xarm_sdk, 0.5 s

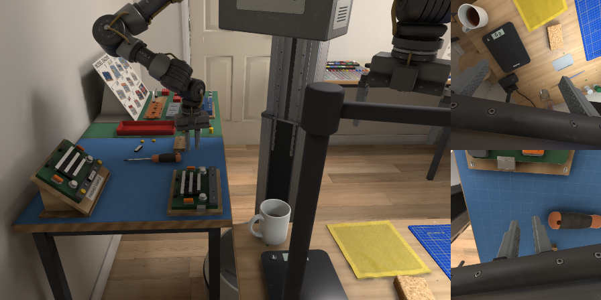R 240 -203 66, 0 0 -100, 82 -57 0, 20. L 399 413 363, 0 0 -100, 0 100 0, 110. Camera 998 479 590, -72 -51 -47, -59 81 2
right.set_servo_cartesian([239.6, -203.2, 65.8, 180.0, -0.1, 55.6])
right.set_gripper_position(156)
left.set_servo_cartesian([398.6, 412.9, 362.5, -179.9, -0.1, -180.0])
left.set_gripper_position(850)

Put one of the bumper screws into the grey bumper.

right.set_servo_cartesian([171.1, -317.3, 59.4, 180.0, 0.1, 66.1])
left.set_servo_cartesian([398.4, 412.4, 362.7, -180.0, 0.0, -179.9])
